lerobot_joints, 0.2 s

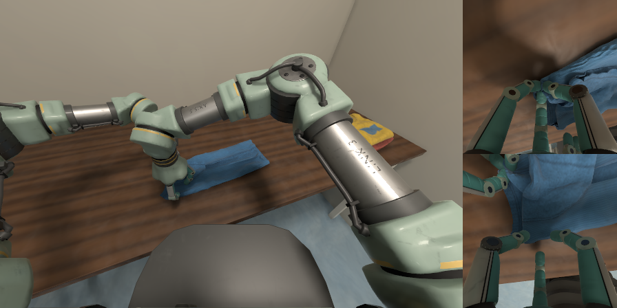R joints 108 -12 -104 93 -104 81 15, 387 176 856, 10 8 -99, -41 -90 -11, 40, tips 0 -28 147, 24 14 147, -24 14 147. L joints 101 45 -110 97 -104 91 -42, 499 249 821, -7 -8 -99, 44 -90 4, 3, tips 0 13 144, 7 -1 147, -8 -1 146. Torso joints 248. Base. Head 0 45. Camera 107 2 1286, 70 0 -71, 0 -100 0
{"right_j1.pos": 107.5, "right_j2.pos": -12.1, "right_j3.pos": -104.5, "right_j4.pos": 93.2, "right_j5.pos": -103.6, "right_j6.pos": 81.0, "right_j7.pos": 14.5, "right_grip.pos": 28, "right_thumb_x.pos": 0.0, "right_thumb_y.pos": -27.8, "right_thumb_z.pos": 146.5, "right_index_x.pos": 24.3, "right_index_y.pos": 14.1, "right_index_z.pos": 146.5, "right_middle_x.pos": -24.1, "right_middle_y.pos": 14.3, "right_middle_z.pos": 146.6, "left_j1.pos": 101.4, "left_j2.pos": 45.0, "left_j3.pos": -110.2, "left_j4.pos": 97.3, "left_j5.pos": -104.3, "left_j6.pos": 91.0, "left_j7.pos": -42.0, "left_grip.pos": 2, "left_thumb_x.pos": 0.0, "left_thumb_y.pos": 13.1, "left_thumb_z.pos": 144.4, "left_index_x.pos": 7.2, "left_index_y.pos": -0.9, "left_index_z.pos": 146.6, "left_middle_x.pos": -7.5, "left_middle_y.pos": -0.8, "left_middle_z.pos": 146.1, "t1.pos": 247.9, "forward.pos": 0.0, "left.pos": 0.0, "turn_left.pos": 0.0, "pan.pos": -0.1, "tilt.pos": 45.0}

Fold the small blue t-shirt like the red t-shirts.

{"right_j1.pos": 106.9, "right_j2.pos": -16.3, "right_j3.pos": -104.1, "right_j4.pos": 90.0, "right_j5.pos": -104.5, "right_j6.pos": 82.2, "right_j7.pos": 23.9, "right_grip.pos": 28, "right_thumb_x.pos": 0.0, "right_thumb_y.pos": -28.1, "right_thumb_z.pos": 146.5, "right_index_x.pos": 24.3, "right_index_y.pos": 14.2, "right_index_z.pos": 146.5, "right_middle_x.pos": -24.4, "right_middle_y.pos": 14.2, "right_middle_z.pos": 146.7, "left_j1.pos": 101.4, "left_j2.pos": 45.0, "left_j3.pos": -110.2, "left_j4.pos": 97.3, "left_j5.pos": -104.3, "left_j6.pos": 91.0, "left_j7.pos": -42.0, "left_grip.pos": 28, "left_thumb_x.pos": 0.0, "left_thumb_y.pos": -13.3, "left_thumb_z.pos": 126.7, "left_index_x.pos": -31.7, "left_index_y.pos": 17.8, "left_index_z.pos": 108.8, "left_middle_x.pos": 29.8, "left_middle_y.pos": 17.7, "left_middle_z.pos": 109.5, "t1.pos": 247.9, "forward.pos": 0.0, "left.pos": -0.1, "turn_left.pos": 0.0, "pan.pos": -0.1, "tilt.pos": 45.0}
